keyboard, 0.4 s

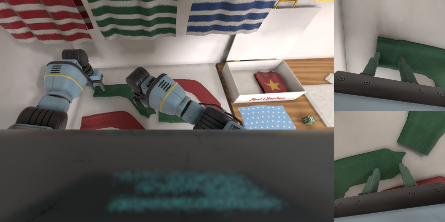R -106 576 328, 0 100 0, 62 0 -79, 46. L -386 582 453, 0 100 -1, 100 0 7, 46. Base. Head 0 62. Camera 728, 0 88 47, 100 0 0

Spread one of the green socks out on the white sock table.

R> a1 f8 w3 L> d1 f8
